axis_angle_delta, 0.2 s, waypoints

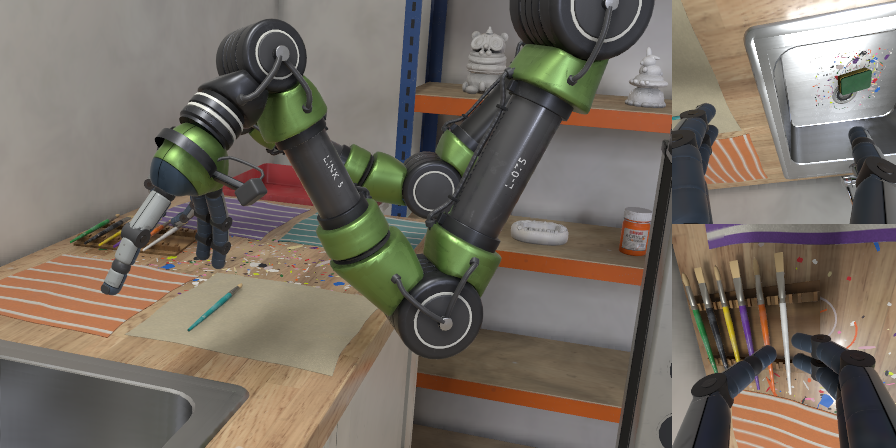R 729 -32 971, 28 -4 -96, -96 -11 -27, 15, tips 0 -16 146, 12 16 147, -12 16 147. L 458 460 1064, 25 0 -97, 22 97 6, 126, tips 0 75 145, 12 -74 147, -12 -74 147. Base. Camera 68 1146 1330, 28 -92 -27, -95 -30 5

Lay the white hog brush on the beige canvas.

right position: 0.5 -1.0 -1.6; rotation: -0.69 -0.70 -0.17 0.4; thumb: 0.0 0.0 0.0; index: 0.0 -0.1 0.0; middle: 0.0 -0.1 0.0
left position: 0.0 0.0 0.0; rotation: 0.63 -0.76 0.15 0.2
base: 0.0 0.0 0.0
